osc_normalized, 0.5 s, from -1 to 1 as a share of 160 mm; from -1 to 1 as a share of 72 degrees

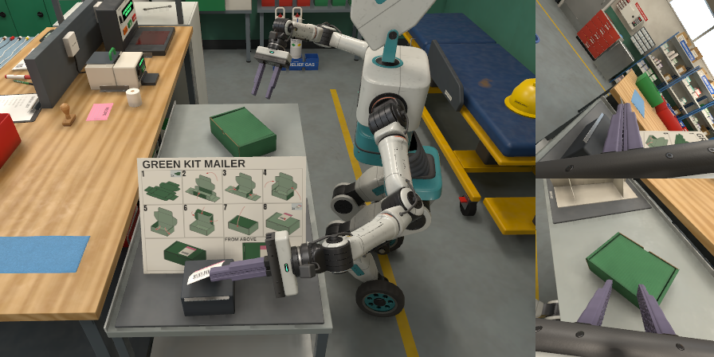R 498 29 953, 16 65 -74, 97 -24 0, 47. L 382 866 970, 94 28 -18, 28 -40 87, 0. Base. Camera 142 1388 1691, 18 -75 -63, -97 -24 0

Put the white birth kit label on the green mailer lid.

[0.000, 0.000, 0.000, 0.000, 0.000, 0.000, 0.26, -0.061, -0.247, 0.371, 0.047, 0.007, -0.043, 1.00, 0.000, 0.000, 0.000]
